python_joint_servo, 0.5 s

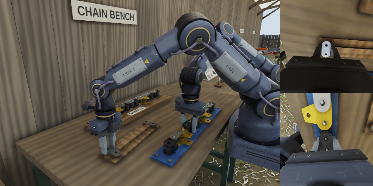R joints -46 66 24 80 -37 61 -5, 298 236 35, 0 0 -100, 100 0 0, 36. L joints 39 39 5 72 -23 60 -21, 472 531 30, 0 0 -100, 7 -100 0, 30. Torso joints 507. Base. Camera 33 902 397, 59 -76 -28, -79 -61 -2
right.servo_j([-0.809, 1.159, 0.415, 1.397, -0.647, 1.061, -0.084])
right.gripper.move(0.036)
left.servo_j([0.673, 0.673, 0.092, 1.252, -0.397, 1.048, -0.368])
left.gripper.move(0.030)
torso.move(0.507)
base.move(0.000, 0.000, 0.000)

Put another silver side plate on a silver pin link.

right.servo_j([-0.808, 1.172, 0.408, 1.402, -0.653, 1.045, -0.081])
right.gripper.move(0.051)
left.servo_j([0.673, 0.674, 0.092, 1.252, -0.397, 1.047, -0.369])
left.gripper.move(0.000)
